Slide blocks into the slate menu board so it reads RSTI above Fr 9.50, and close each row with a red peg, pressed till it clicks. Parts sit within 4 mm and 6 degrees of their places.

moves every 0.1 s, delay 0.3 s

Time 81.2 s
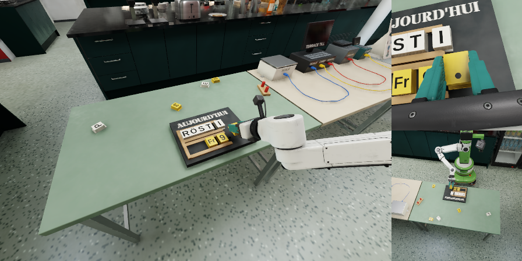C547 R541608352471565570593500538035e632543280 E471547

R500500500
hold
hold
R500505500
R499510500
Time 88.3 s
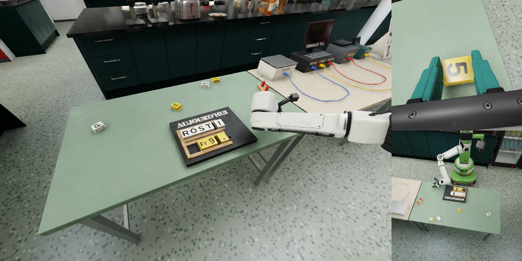C547 R605615373573563525533500405043e615554296 E471547

R487463499500482500500
R481475499500473500500
R476487499500466500500
R473493498500462500500
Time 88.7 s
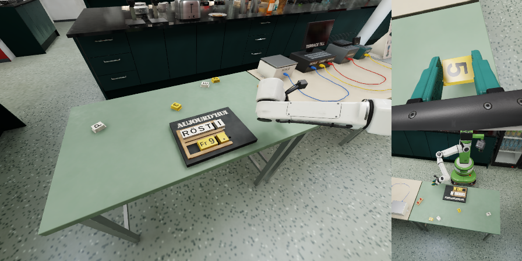C547 R601599373567563539550500414043e621543293 E471547

R471497497500461500500
R470498495500461500500
R469499495500461500500
R469499494500461501500
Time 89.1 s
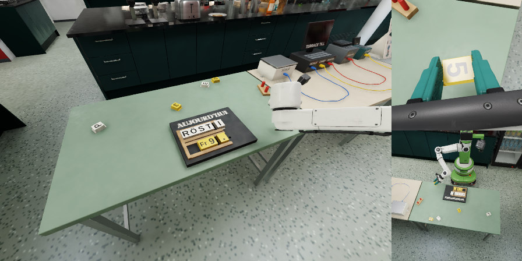C547 R590596372537563568588500452043e631536283 E471547

R470499493499461501500
R469500491499461500500
R469500491500461500500
R470500489500461501500
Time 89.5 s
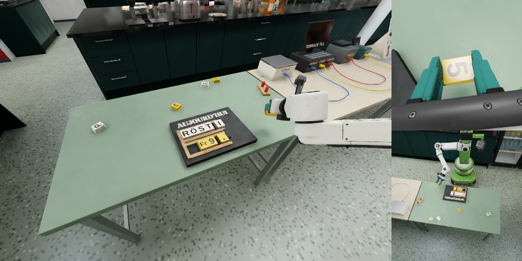C547 R578596369501564577600500499043e638530272 E471547

R471500489500460501500
R471501488500460501500
R471501487500461501500
R472501486500461500500
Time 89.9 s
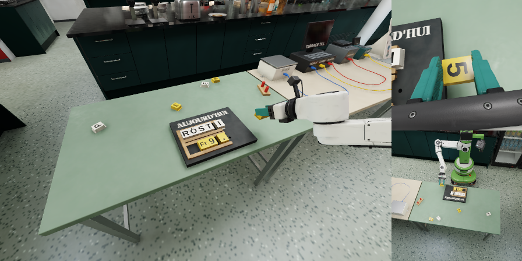C547 R565596365459563566585500553043e639522268 E471547

R473501486499461500500
R474501485499461500500
R475502485500461500500
R476502485500461500500e475517534
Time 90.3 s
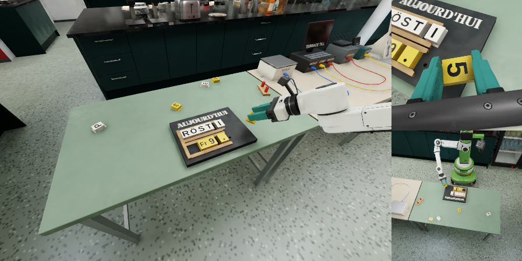C547 R553596359430563534543500590043e633515278 E471547

R477504485499462500500e477530531
R481507486499465499500e477533528
R486516490499474499500e478531524
R492524494500484500500
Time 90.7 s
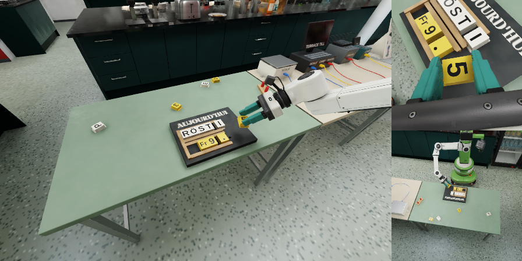C547 R542597351424563486482500598043e623520292 E471547

R496526497500492500500e490528509
R498522499
R499512500
R500504500
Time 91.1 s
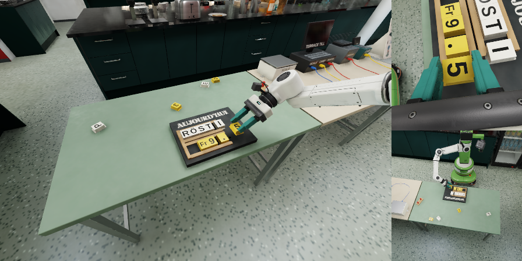C547 R539606349428563470462500592043e616532299 E471547

hold
hold
hold
R500505500
R499510500
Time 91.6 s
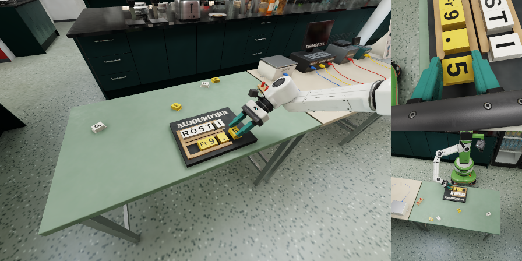C547 R539609349429564470462500592043e615535299 E471547

R496510499
R493505497
R489502495
R485501494
R481501492
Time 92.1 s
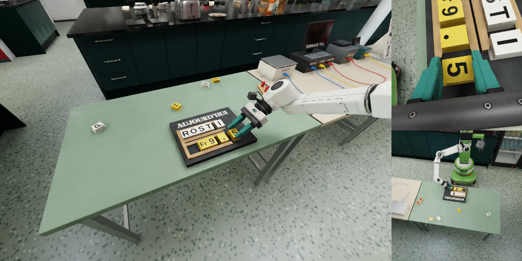C547 R538612349429563470462500592043e614538300 E471547

R479501491
R480501491
R483501493500500500510
R489501495
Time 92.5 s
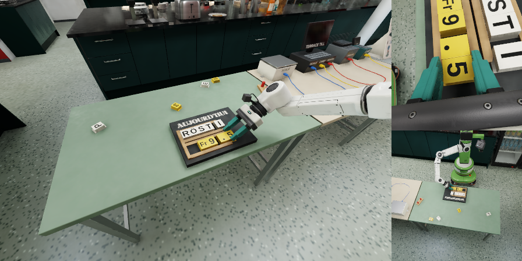C547 R531613346429563470462500592043e613538301 E471547

hold
hold
hold
hold
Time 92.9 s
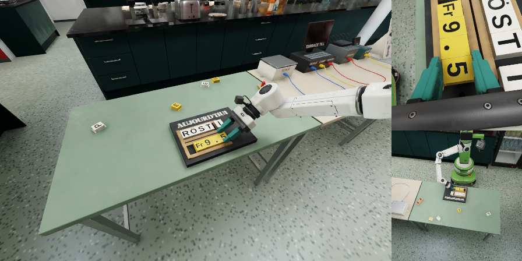C547 R526613344429563470462500592053e612538301 E471547

R500488500e501488500
R500477500
R500472500
R500476500
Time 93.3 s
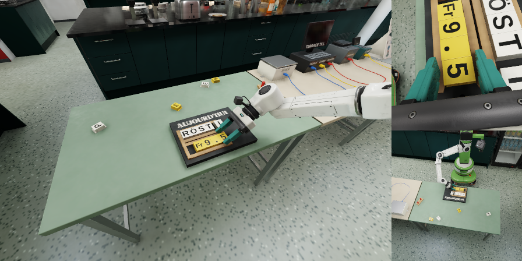C547 R525611344429563470462500592053e612537301 E471547

R500485500
R500494500
hold
hold
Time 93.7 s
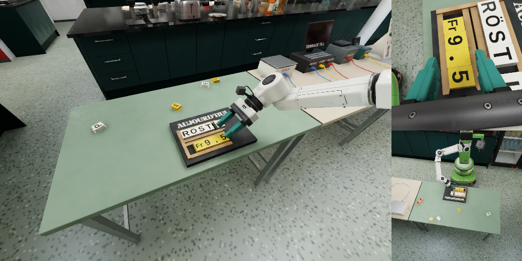C547 R526602344429564471462500592053e614530301 E471547

hold
B501499500
B502493500
B503485500
B505478500
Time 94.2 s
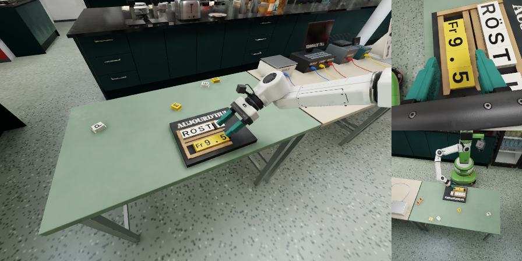C547 R525602344429564470462500592053e614530300 E471547

B507471500
B508463501
B509456501
B510451500
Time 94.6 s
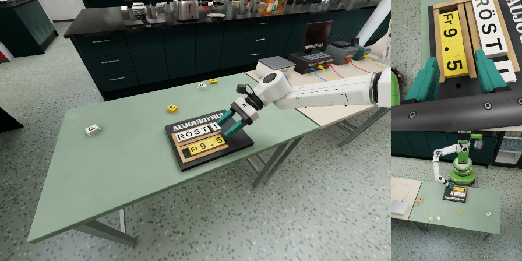C547 R526602344429564470462500592053e614530301 E471547

B512446500
B513441500
B513438500
B514435501
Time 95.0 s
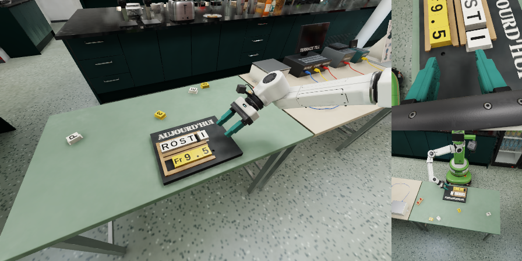C547 R525602344429564470462500592053e614530301 E471547

B515433501
B515432500
B514433500
B514434500
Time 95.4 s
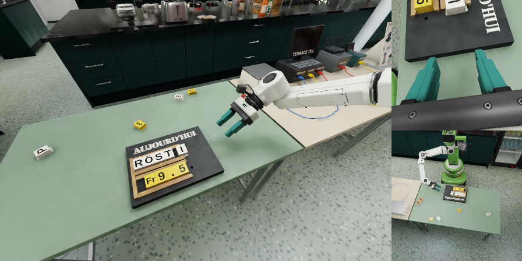C547 R525602344429563470462500592053e614530300 E471547

B514436500
B513439501
B512443501
B511448500
